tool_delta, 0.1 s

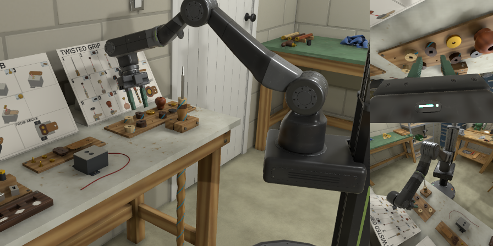R -163 542 1510, 26 91 -34, 80 0 61, 43. Base. Camera 600, 1 37 93, 100 -2 0

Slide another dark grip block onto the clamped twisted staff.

R502500504500500499500 B500500500
